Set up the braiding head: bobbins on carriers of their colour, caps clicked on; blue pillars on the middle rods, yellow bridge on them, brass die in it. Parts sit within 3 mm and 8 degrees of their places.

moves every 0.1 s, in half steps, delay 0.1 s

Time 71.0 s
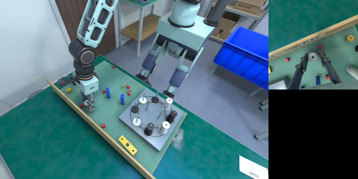C553 R453636321486598487432500573037e509505370

hold
hold
R500490500
R500474500
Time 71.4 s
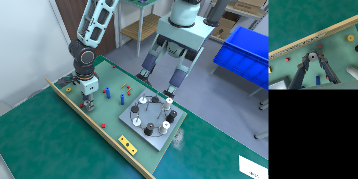C553 R453636321486598487432500573030e509504370

R513452495500496500500
R536434488500490500500
R560430477500482500500
R579444471500476500500
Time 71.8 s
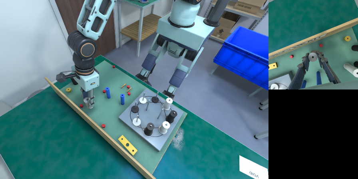C553 R458625319486598485428500570030e515494372

R591458469502472499500
R595460468502472499500
R594460466499472498500
R592462466499472498500
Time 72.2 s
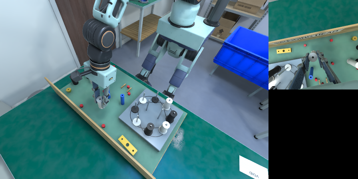C553 R475616313489598484417500556030e522486372

R593462468501472497500
R595460467502472499500
R592460466500472500500
R590462467499472498500
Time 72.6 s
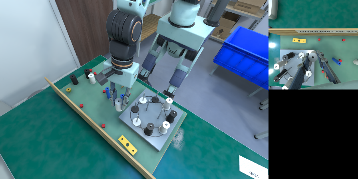C553 R495608306493598482407500537030e531478373

R578476473501476497500
R553502482502484499500
R528520488500492500500
R509524497
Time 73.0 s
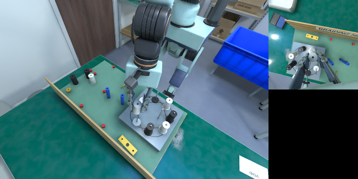C553 R512604300496598482402500520030e537476372

R502518499
R500512500
hold
hold
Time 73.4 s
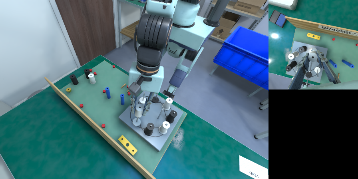C553 R512607300496598481402500520030e537477371

R498500501
hold
hold
R500506500
R500514500
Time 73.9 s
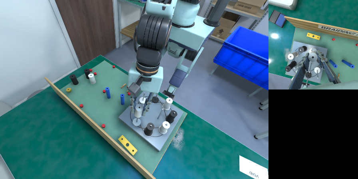C553 R512608300496598481402500520030e536477371

R500520500
R500522500
R500536500
R500554500
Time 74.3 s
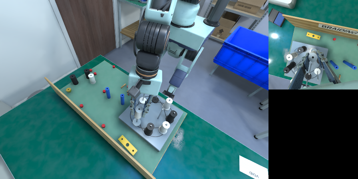C553 R512612300496598481402500520030e535480368

R500564500
R500560500
R500544500
R500526500
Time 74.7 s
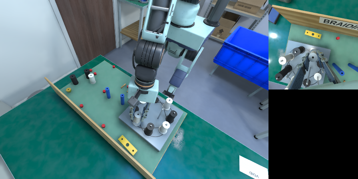C553 R512624300496598481402500520030e533486363

R500512500
hold
hold
R500502500499500498515
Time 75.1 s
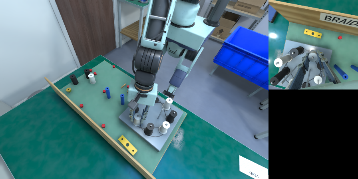C553 R512627300496598481402500520030e532488362

hold
R500500500500500500500
hold
R500490500
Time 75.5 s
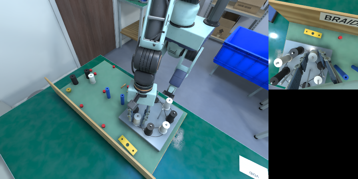C553 R512628300497598481402501520045e532488362

R498476501
R500450500
R500420500
R492404507
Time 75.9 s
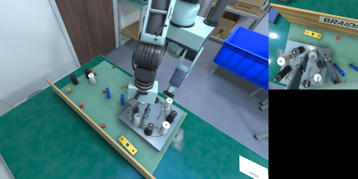C553 R512620300497598481402501520045e534482367

R476404517
R459422529502506499500
R442448541503520497500
R430480549504530494500
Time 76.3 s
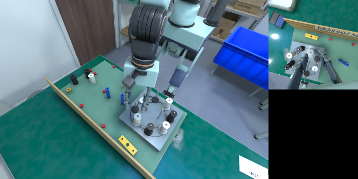C553 R506601304496598481403500524045e535473377

R418504556507532496500
R416516558505530496500
R415520559505528496500
R415520561505528496500
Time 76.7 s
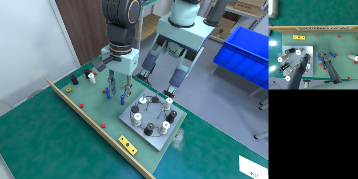C553 R491601315496599486410502543045e530474380

R415520559505528496500
R415520559504528499500
R413520562504528499500
R415520559505528496500
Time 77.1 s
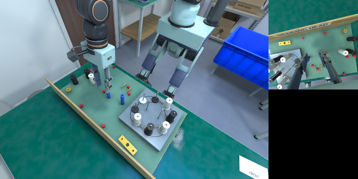C553 R470606329496599490423503563045e520480383

R415522559505528496500
R415522559506528498500
R415520561504528499500
R416520558504526499500
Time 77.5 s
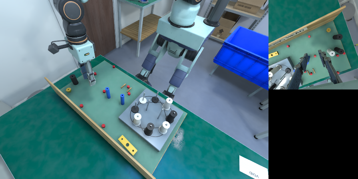C553 R454610340498600494436503577045e512487384

R417520560505528496500
R416520558505528496500
R413520560504528499500
R428526550504524499500
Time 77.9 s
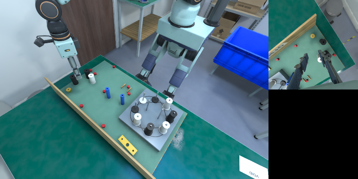C553 R435614353500600498453502588045e502497386

R452534533502516499500
R472538518502508499500
R489530506
R498518501
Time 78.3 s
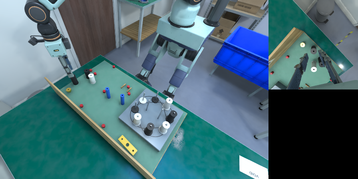C553 R424622361502600500465501594045e495511388

R500506500
hold
hold
hold
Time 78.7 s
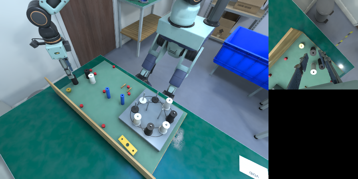C553 R423623361501600500465500594045e495511388

R502518499
R502538499
R500552500
R498550501
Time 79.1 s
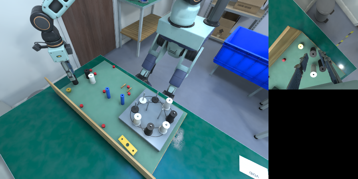C553 R424629361501600500465500594045e494513388

R501540502
R500524500
R500510500499500503500
hold
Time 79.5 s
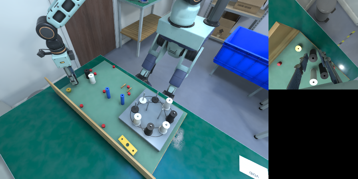C553 R424636361501600500465500594045e492519387

hold
hold
R500500500500500500460
R500500500500500500460
R500500500500500500460
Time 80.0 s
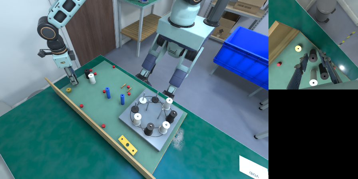C553 R424636361500600500465500594042e492518387

R500500500500500500463
hold
hold
R500496500
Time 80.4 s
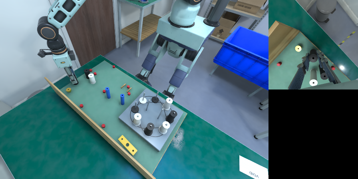C553 R424636361500600500465501594029e492518387

R500480500
R504460499
R521434493500498500500
R542420488502492499500
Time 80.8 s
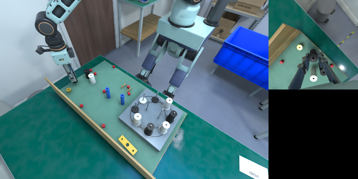C553 R425628361500600499465501594029e495511387

R569428480502480499500
R591452475501472497500
R602472471499470498500
R608478469499468498500
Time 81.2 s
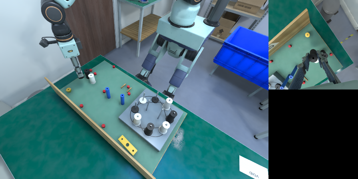C553 R444617356500600499448500585029e506492387

R609482471501470497500
R609482471501470497500
R606480470501470497500
R608480469499470498500
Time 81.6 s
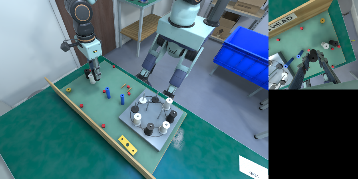C553 R464613351500600500432500573029e515483386

R607482472499470498500
R605482472502470499500
R606482470502470499500
R608482469499472498500
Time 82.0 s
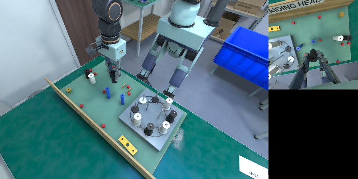C553 R487609344500600500417500556029e527474385

R607482472499470498500
R605480472501470497500
R606482470501470497500
R606482470500470500500
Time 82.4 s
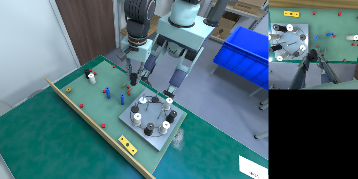C553 R510605338500600500407500536029e538467385

R607482472500472500500
R605484472499472498500
R579500477499478498500
R552518486501486497500
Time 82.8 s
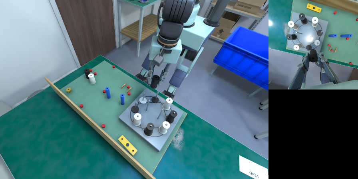C553 R533602332500600500401500515029e548464385

R526524491499492498500
R508524497
R498516501500500500500
R498510501
